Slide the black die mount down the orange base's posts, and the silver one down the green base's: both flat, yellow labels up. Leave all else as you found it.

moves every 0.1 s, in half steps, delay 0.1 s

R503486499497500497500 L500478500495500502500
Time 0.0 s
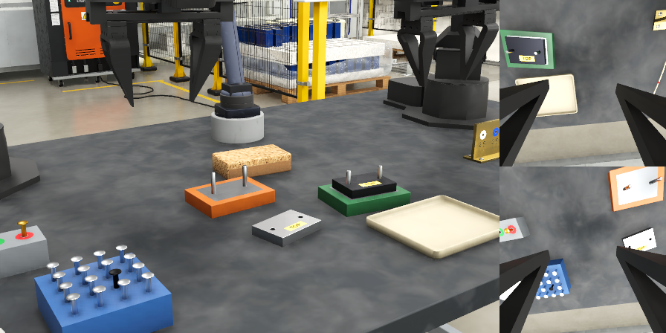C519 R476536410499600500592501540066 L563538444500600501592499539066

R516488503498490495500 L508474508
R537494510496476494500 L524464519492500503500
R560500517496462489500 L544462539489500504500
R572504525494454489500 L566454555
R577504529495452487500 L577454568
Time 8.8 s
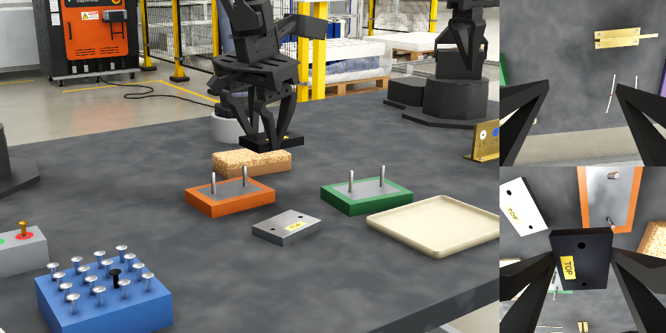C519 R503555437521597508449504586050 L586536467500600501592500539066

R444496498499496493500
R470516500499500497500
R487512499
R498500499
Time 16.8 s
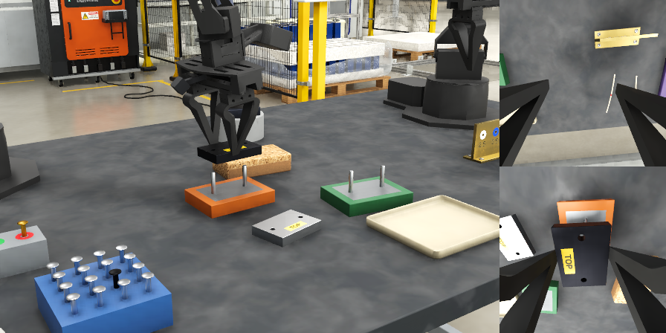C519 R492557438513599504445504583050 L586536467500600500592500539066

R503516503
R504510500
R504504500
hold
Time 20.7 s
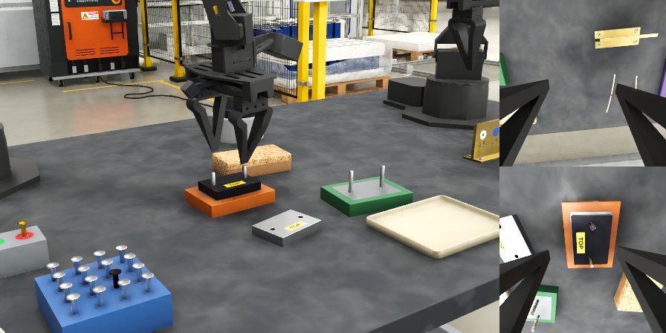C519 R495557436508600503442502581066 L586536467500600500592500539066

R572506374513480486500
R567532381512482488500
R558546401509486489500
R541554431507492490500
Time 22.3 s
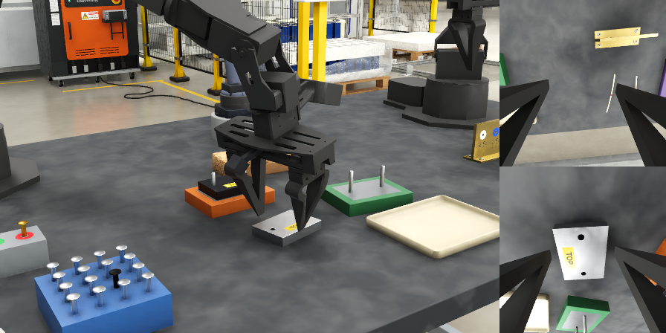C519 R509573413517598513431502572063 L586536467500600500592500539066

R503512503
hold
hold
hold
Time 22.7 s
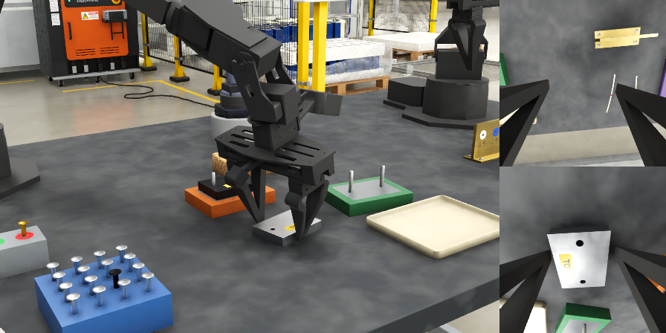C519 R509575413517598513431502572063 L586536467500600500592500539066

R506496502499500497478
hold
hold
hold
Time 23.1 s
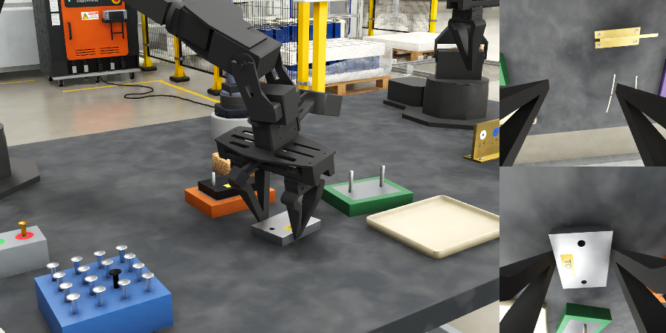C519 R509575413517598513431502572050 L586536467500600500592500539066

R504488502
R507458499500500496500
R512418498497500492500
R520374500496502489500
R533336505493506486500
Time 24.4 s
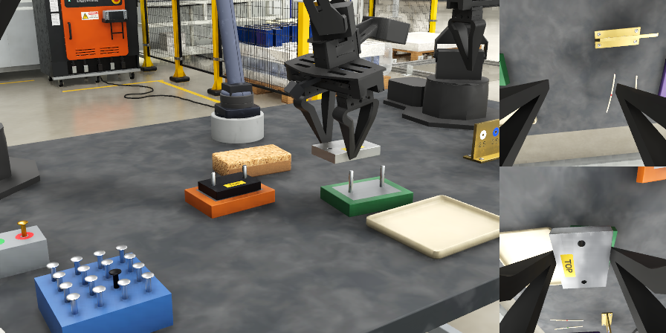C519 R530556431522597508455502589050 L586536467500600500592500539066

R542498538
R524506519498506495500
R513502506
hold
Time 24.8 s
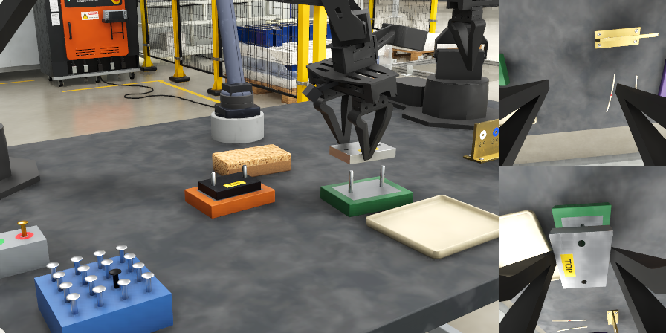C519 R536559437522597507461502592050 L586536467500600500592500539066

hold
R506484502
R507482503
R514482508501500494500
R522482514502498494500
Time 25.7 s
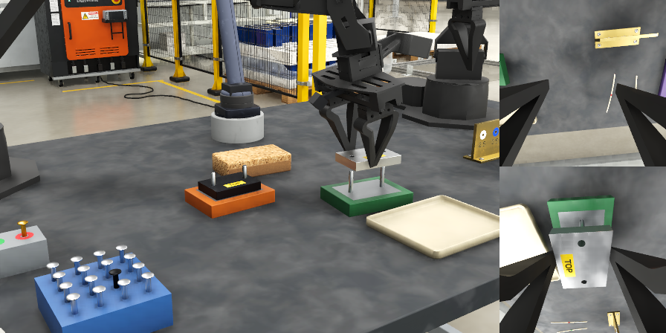C519 R538561438522597508461501592050 L586536467500600500592500539066

hold
hold
R506474501498498495500
R501476498497498497500
hold
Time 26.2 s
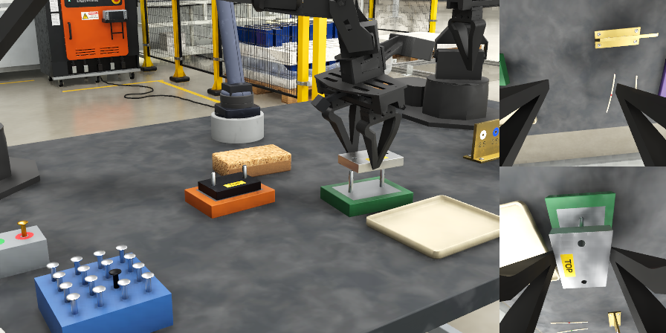C519 R539562438523597508462501592050 L586536467500600500592500539066

hold
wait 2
R500476500499500497500
R499476502
hold
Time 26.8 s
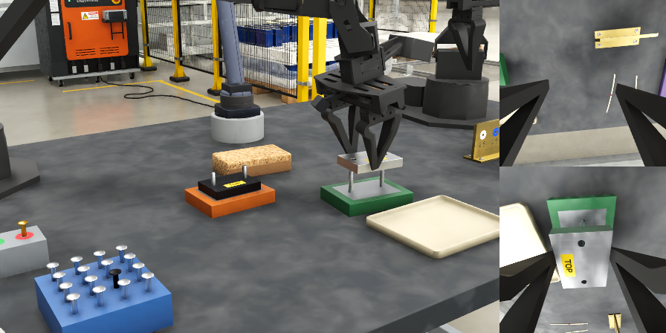C519 R538562438522597507461502592050 L586536467500600500592500539066

hold
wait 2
R503472503502498496500
hold
hold
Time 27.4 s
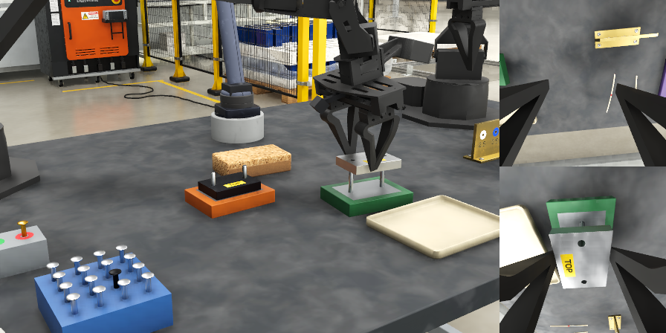C519 R538563438521598507461502592050 L586536467500600500592500539066

hold
hold
R512472498500500491500
hold
R513470499
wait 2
R512472498498500490500
hold
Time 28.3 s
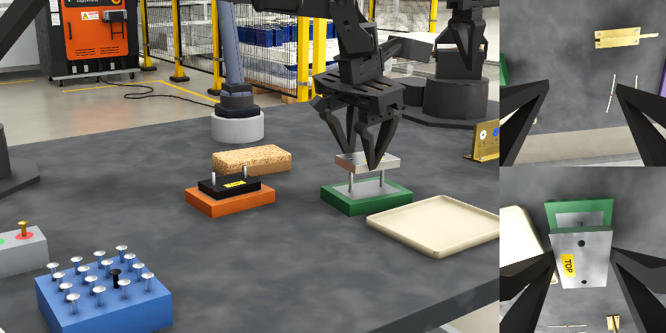C519 R538562438521598508461501592050 L586536467500600500592500539066

R511474496
R508472497
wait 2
R505472498498500495500
R504472500500502496500
hold
R504472500
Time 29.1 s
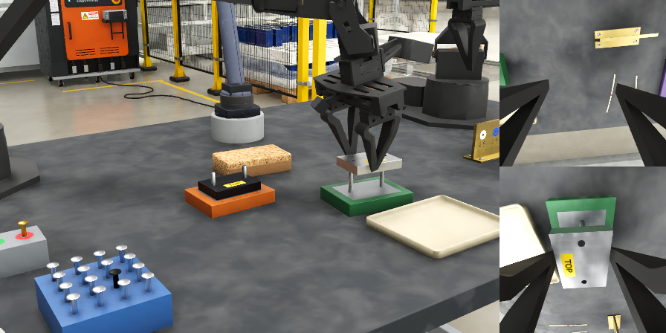C519 R538563438522597507461502592050 L586536467500600500592500539066

hold
hold
R504482500500500496500
R504492502501500498500
R504494502
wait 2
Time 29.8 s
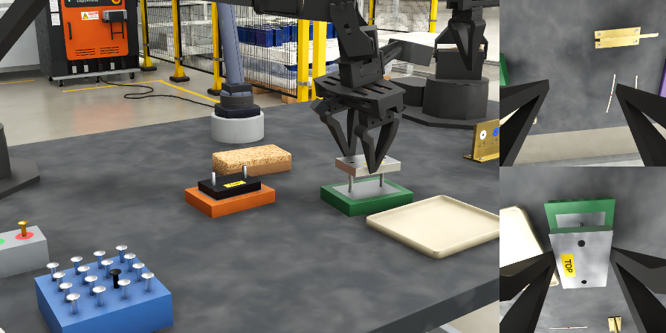C519 R538564438520598508461501592050 L586536467500600500592500539066

R504492500
R504496500500500496500
R504502502
R504502502501500494500
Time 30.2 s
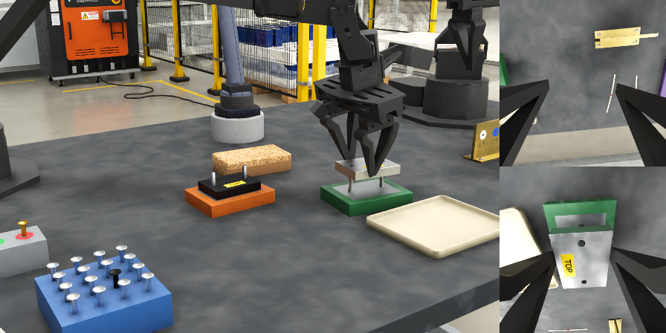C519 R538565438520598508461501592050 L586536467500600500592500539066

R504502500
R503502499
R503500497
R503502497
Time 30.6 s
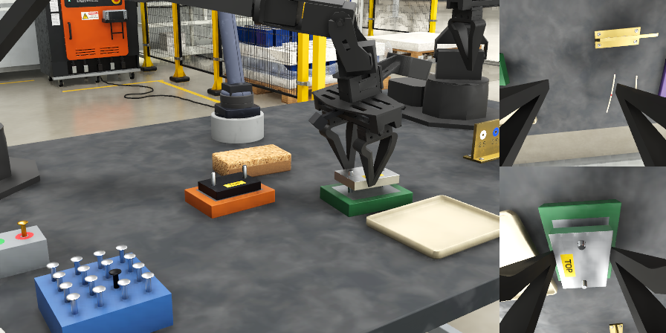C519 R538568438521597508461501592050 L586536467500600500592500539066

R503502497
R505504498
R505500498500498496500
hold
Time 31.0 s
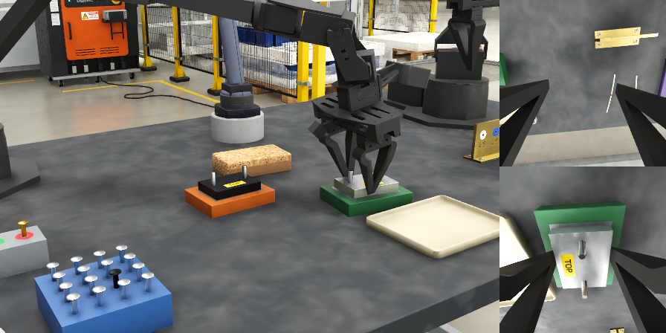C519 R538571438521597508461501592050 L586536467500600500592500539066

hold
R504492500500500496516
hold
hold
hold
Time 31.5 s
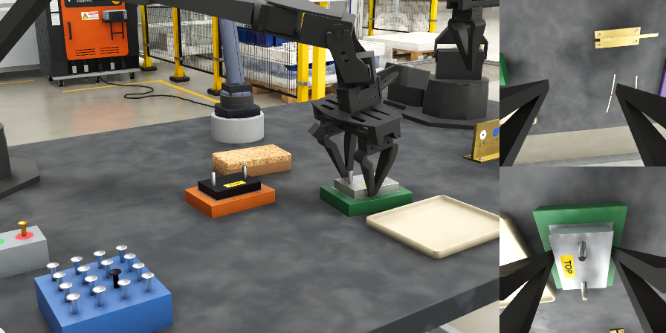C519 R538571438522597508461501592060 L586536467500600500592500539066

R502482496
R503442497501500494500
R501396498500502491500
R497354497
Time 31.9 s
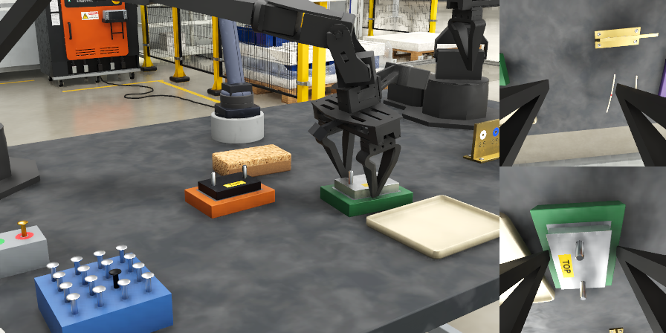C519 R537571438521597509461500592066 L586536467500600500592500539066

R496324494496502485500
R485328495
R468354497496502485500
R445378502497502488500
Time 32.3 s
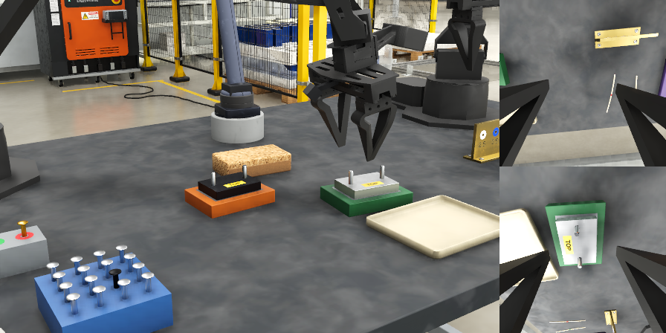C519 R535557439521597508461501592066 L586536467500600500592500539066

R422392508498500490500
R413394510
R412394512
R425404511497500488500
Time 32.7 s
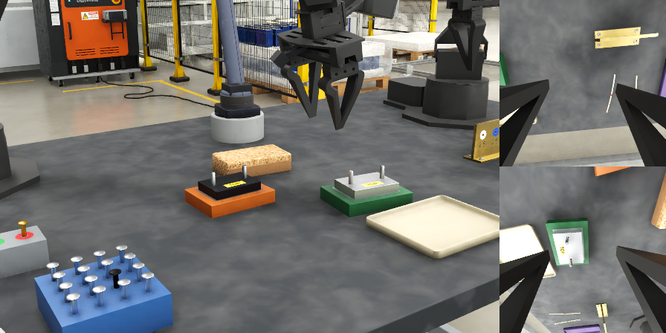C519 R524547440521597508461501592066 L586536467500600500592500539066

R442416508
R463432504
hold
hold
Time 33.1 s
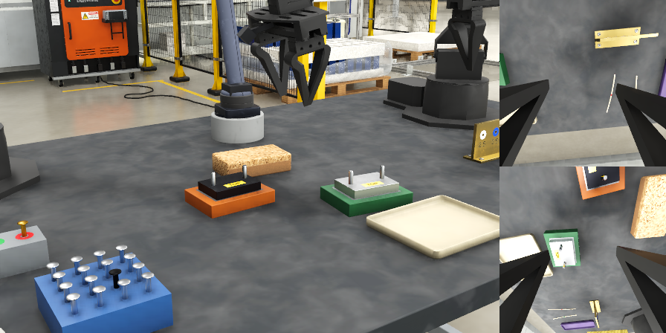C519 R515541441522597508461501592066 L586536467500600500592500539066

R496456498
hold
hold
hold
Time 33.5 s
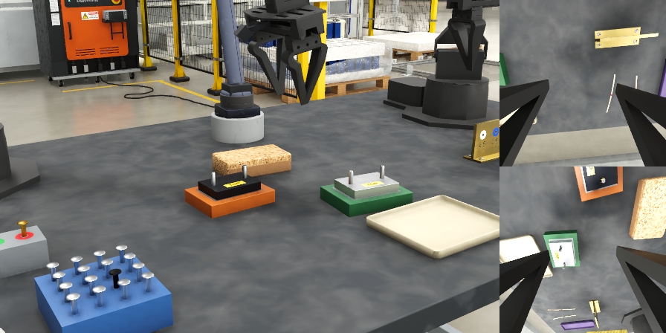C519 R515541441521597508461501592066 L586536467500600500592500539066

hold
hold
hold
hold
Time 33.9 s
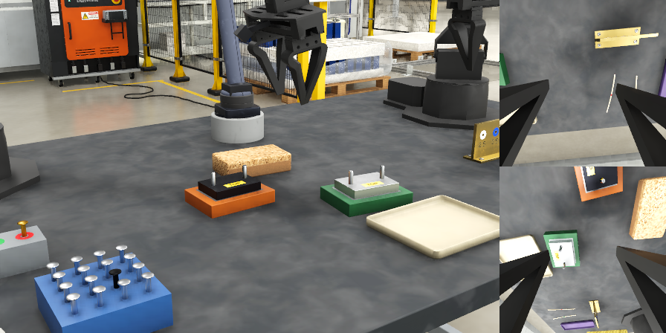C519 R515541441521597508461501592066 L586536467500600500592500539066

done
